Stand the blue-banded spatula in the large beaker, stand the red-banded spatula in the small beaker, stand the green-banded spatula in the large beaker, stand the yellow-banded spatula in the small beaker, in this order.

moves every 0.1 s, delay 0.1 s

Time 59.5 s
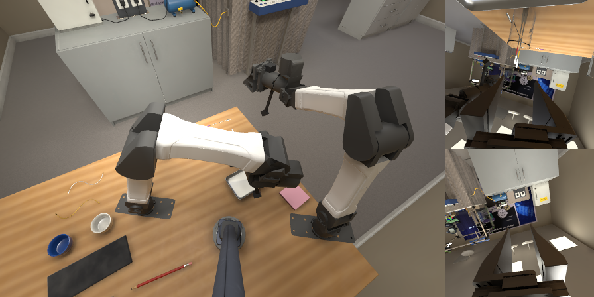C557 R526614409440518578420490440040 L514624333489546588401493491059

hold
hold
hold
hold
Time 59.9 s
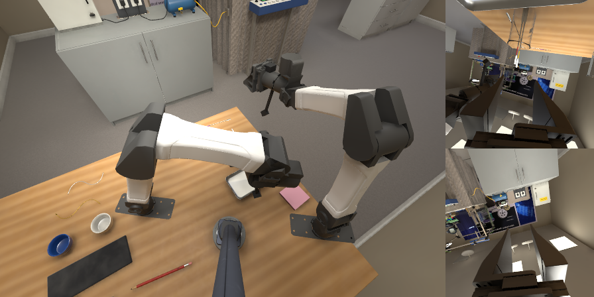C557 R526614409440518578420490440040 L514624333489546588401493491059

done
